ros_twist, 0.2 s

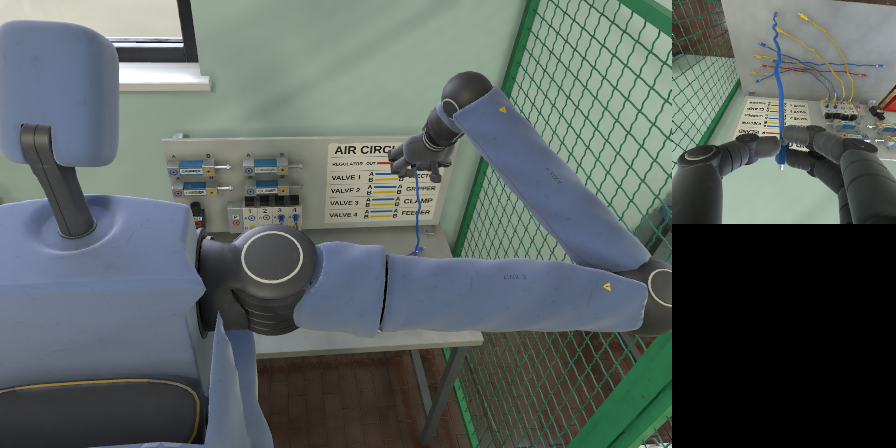R 544 -584 565, 56 1 -83, -1 100 0, 3, tips 0 -16 159, 15 7 161, -15 12 161. Base. Camera -428 -253 1289, 73 -11 -68, -11 -99 5

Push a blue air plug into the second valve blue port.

twist: {linear: {x: 0.000, y: 0.000, z: 0.000}, angular: {x: 0.00, y: 0.00, z: 0.00}}
gripper: {position: 0.000}
thumb: {thumb_x: 0.000, thumb_y: 0.000, thumb_z: 0.000}
index: {index_x: 0.000, index_y: 0.000, index_z: 0.000}
middle: {middle_x: 0.000, middle_y: 0.000, middle_z: 0.000}
cmd_vel: {linear: {x: 0.000, y: 0.000}, angular: {z: 0.00}}
